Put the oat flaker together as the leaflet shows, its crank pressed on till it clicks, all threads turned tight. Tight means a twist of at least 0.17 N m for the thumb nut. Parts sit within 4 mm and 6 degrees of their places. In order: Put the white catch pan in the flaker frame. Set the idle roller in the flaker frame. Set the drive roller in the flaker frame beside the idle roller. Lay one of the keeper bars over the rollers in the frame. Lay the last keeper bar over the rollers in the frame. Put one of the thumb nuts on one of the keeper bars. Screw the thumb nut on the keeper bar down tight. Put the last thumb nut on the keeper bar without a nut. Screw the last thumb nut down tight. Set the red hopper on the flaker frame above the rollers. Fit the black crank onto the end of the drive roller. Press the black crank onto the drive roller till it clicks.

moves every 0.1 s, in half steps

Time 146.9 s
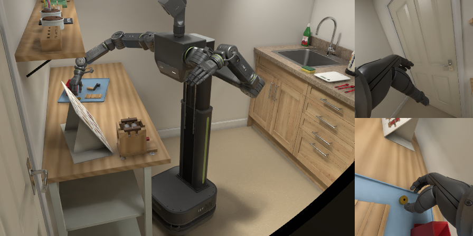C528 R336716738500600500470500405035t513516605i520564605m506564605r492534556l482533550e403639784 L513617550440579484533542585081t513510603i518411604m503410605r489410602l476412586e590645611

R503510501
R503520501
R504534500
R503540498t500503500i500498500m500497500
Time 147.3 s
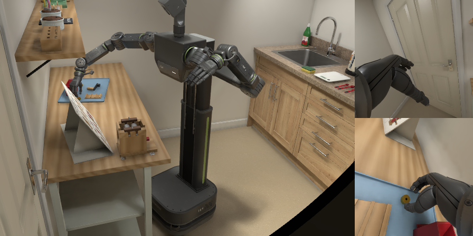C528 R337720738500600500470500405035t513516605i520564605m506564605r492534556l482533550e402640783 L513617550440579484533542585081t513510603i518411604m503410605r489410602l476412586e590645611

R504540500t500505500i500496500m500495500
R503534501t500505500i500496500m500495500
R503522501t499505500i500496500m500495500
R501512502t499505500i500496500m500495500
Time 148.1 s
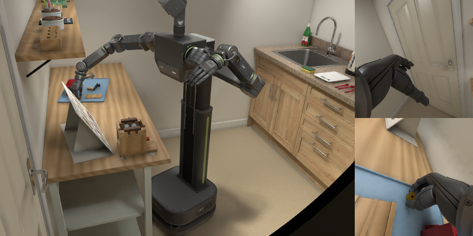C528 R337725738500600500470500405020t513522605i520554605m506555606r492534556l482533550e401644781 L513617550440579484533542585081t513510603i518411604m503410605r489410602l476412586e590645611

Ri500496500
Rt500502500i499500500m500499500
Rt501509498i499499499m499496499r500500499
Rt501511498i499498499m499495499r500500497l500500498
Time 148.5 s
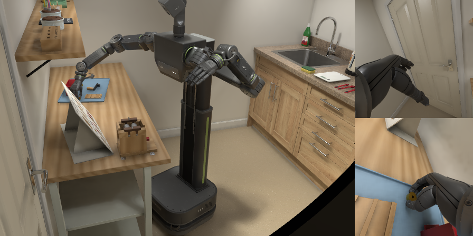C528 R337725738500600500470500405018t513523604i520554605m505555605r492534555l482533550e401644781 L513617550440579484533542585081t513510603i518411604m503410605r489410602l476412586e590645611

Ri499496499
Rt500510497i499495498m500494498
R501492502t500512496i499493498m500493497r500500498l501500498
R501480502t500513496m500492497r500500498
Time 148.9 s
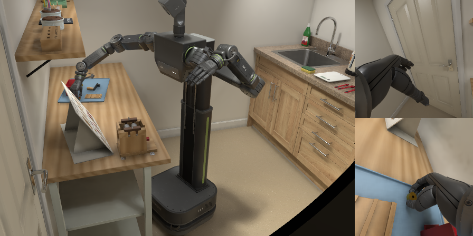C528 R337725738500600500470500405017t513524604i520553605m505555605r492534552l483533547e402644781 L513617550440579484533542585081t513510603i518411604m503410605r489410602l476412586e590645611

R504466500r500500498l501500498
R512456497497500499500t501514496r499500498l500500498
R532450494r499500498
R560448491496500498500r500500498l500500498
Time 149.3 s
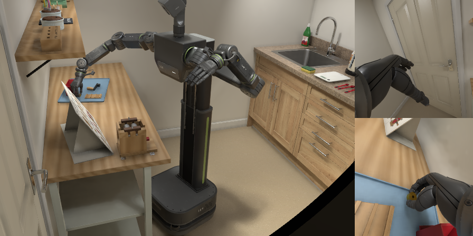C528 R339718738500600500470500405016t513524604i520553605m505555605r492534550l482533545e403640784 L513617550440579484533542585081t513510603i518411604m503410605r489410602l476412586e590645611

R595456486t501515496i499493498m500492497r500501498l500501498
R625470482t501517495i499492498m500491497
R640484479500500500500t501518494m500490496r500501499
R636490477i499492497r500501499l500501499
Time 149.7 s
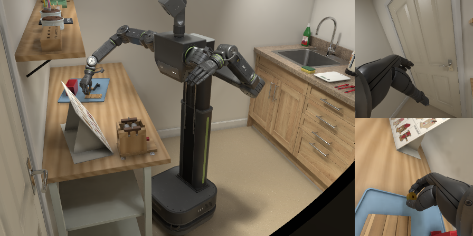C528 R357714735500600500469500405016t512525604i520552605m505555605r492535548l482534543e411631794 L513617550440579484533542585081t513510603i518411604m503410605r489410602l476412586e590645611

R615492481
R585490485500500500500
R555492490
hold
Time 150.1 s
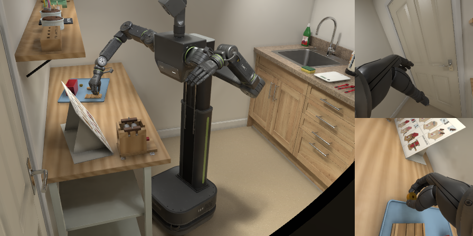C528 R370713732500600500469500405016t512525604i520552605m505555605r492535547l482535542e416626799 L513617550440579484533542585081t513510603i518411604m503410605r489410602l476412586e590645611

hold
hold
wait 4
R502500503
hold
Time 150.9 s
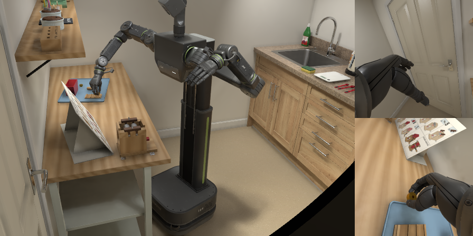C528 R371713732500600500469500405016t512525604i520552605m505555605r492535547l482535542e417625799 L513617550440579484533542585081t513510603i518411604m503410605r489410602l476412586e590645611

hold
R501500502
hold
hold
B500504504
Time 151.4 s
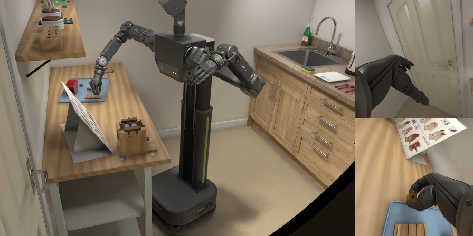C528 R371713732500600500469500405016t512525604i520552605m505555605r492535547l482535542e417625799 L513617550440579484533542585081t513510603i518411604m503410605r489410602l476412586e590645611

B501515516
B503530531
B504544545
B503552552
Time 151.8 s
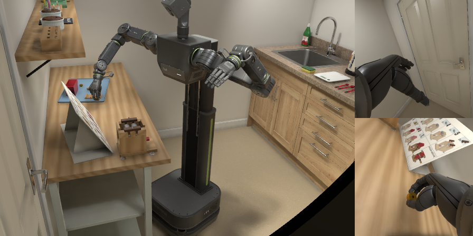C528 R375713714501600499477499403016t512525604i520552605m505555605r492535547l482535542e416625783 L531617543442579479526543587081t513510603i518411604m503410605r489410602l476412586e603645609

B503552553
B503545546
B503533534
R491504512 B501517518
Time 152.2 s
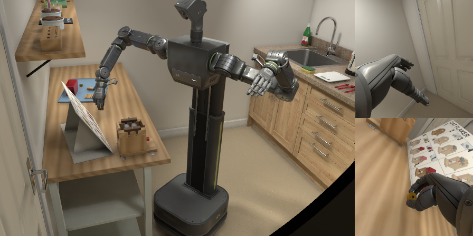C528 R390712676500600500491500400016t512525604i520552605m505555605r492535547l482535542e418625754 L569618529445578471513542590081t513510603i518411604m503410605r489410602l476412586e627645607

B502510511
B505517519
B510532535
B513545548
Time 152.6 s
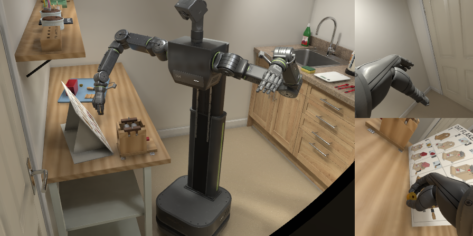C528 R393714662501600499498499400016t512525604i520552605m505555605r492535547l482535542e419625741 L581616528448579467507543590081t513510603i518411604m503410605r489410602l476412586e637645606

B515551554
B514551553
B512543544
B508529530
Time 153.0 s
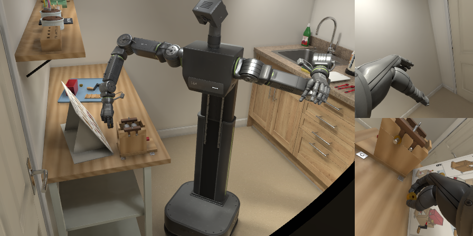C528 R414712623500600500512501401016t512525604i520552605m505555605r492535547l482535542e425625707 L620619517452579461494542591081t513510603i518411604m503410605r489410602l476412586e660645606

B504512514
hold
hold
hold
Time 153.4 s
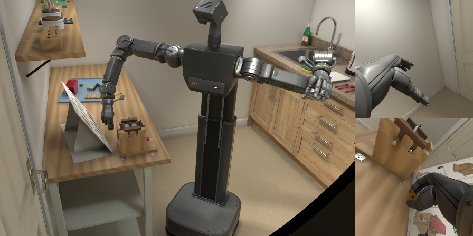C528 R413713623501600500513500401016t512525604i520552605m505555605r492535547l482535542e426625702 L620617519454579459493543590081t513510603i518411604m503410605r489410602l476412586e664645607

Ri499493498m499489495r499501499
hold
hold
hold
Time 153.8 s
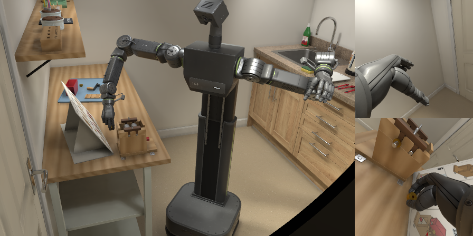C528 R414713622500600500513500401016t512525604i520552605m505554605r491536547l482535542e426625702 L622618518453579460493542590081t513510603i518411604m503410605r489410602l476412586e664645607

hold
hold
hold
hold
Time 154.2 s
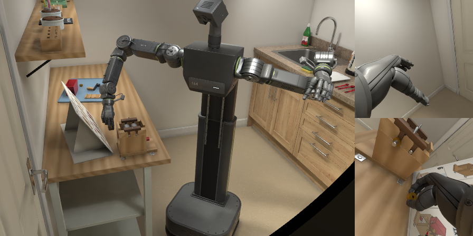C528 R414713622500600500513500401016t512525604i520552605m505554605r491536547l482535542e426625702 L621617518453579460493542590081t513510603i518411604m503410605r489410602l476412586e664645607

R504488502
R505474504497498502500
R514450508487494506500
R522430510477490509500
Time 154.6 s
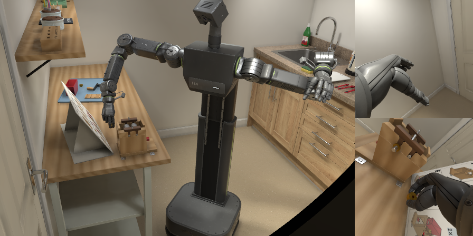C528 R415708622499600496515497401016t512525604i520552605m505554605r491536547l482535542e427624704 L621617518453579460493542590081t513510603i518411604m503410605r489410602l476412586e664645607

R531416509468482513500
R537412503462472514500
R539410488457460510500
R539412471455448507500
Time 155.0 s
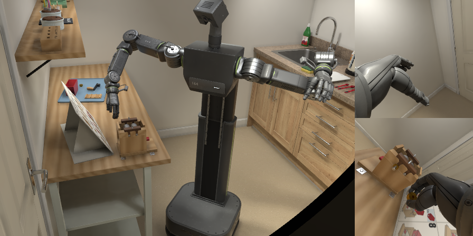C528 R420694621494597476531479407016t512525604i520552605m505554605r491536547l482535542e434620713 L621617519453579460493542590081t513510603i518411604m503410605r489410602l476412586e664645607

R538416448459436502500
R539422429467426499500
R543434413482418497500
R547446401496416498500
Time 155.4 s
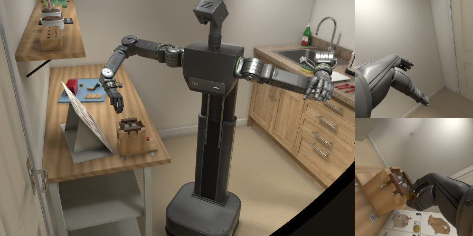C528 R427682610507592460564465431016t512525604i520552605m505554605r491536547l482535542e431627710 L621617519453579460493542590081t513510603i518411604m503410605r489410602l476412586e664645607

R555460395514416503500
R564474395525420510500
R573486401536428520500
R578498410541438529500e466506319
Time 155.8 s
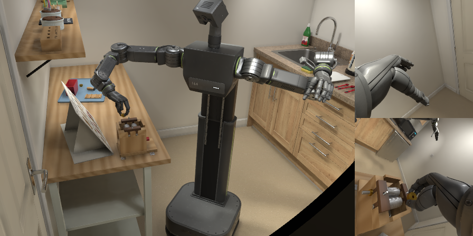C528 R436679596516595475587474458016t512525604i520552605m505554605r491536547l482535542e420631685 L621617518453579460493542590081t513510603i518411604m503410605r489410602l476412586e664645607

R574508426540452534500e482494342
R567514445533464534500
R547518466523476526500
R530520484
